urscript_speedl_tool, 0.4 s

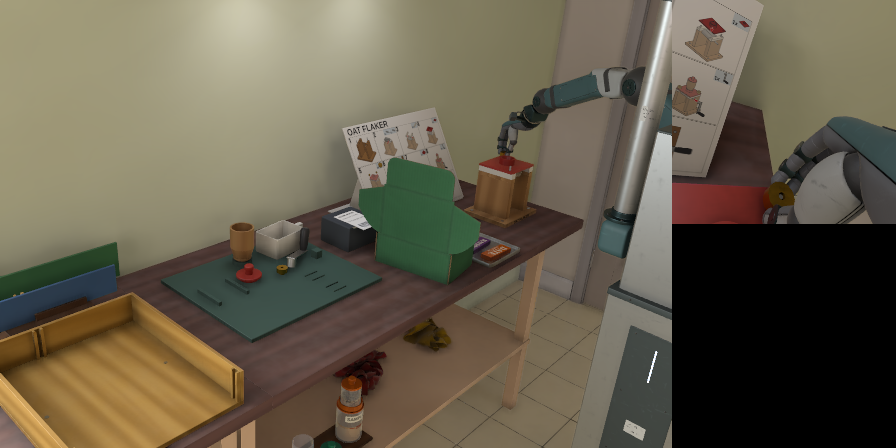R 570 627 2071, -16 99 2, -20 -5 98, 19, tips 10 29 124, 19 63 125, 2 63 125. Base. Camera 1613, 2 40 92, 100 -5 0

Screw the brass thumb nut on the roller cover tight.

speedl(in_tool([0.000, 0.000, 0.000, 0.00, 0.00, 0.00]), a=5)
rq_move(194)
set_thumb([-0.042, -0.103, 0.046])
set_index([0.006, 0.067, 0.026])
set_middle([-0.005, 0.049, 0.017])
set_base([0.000, 0.000, 0.000])
